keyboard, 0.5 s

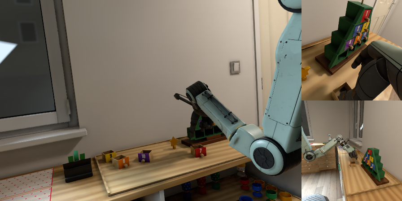R 198 272 981, -22 93 29, 72 -4 70, 45, tips 19 13 148, 19 100 150, 7 53 90, -13 48 80. Base. Camera 391, -1 10 99, 100 10 0

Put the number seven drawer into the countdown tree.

> d1 f25 s29 i10 e24 j8
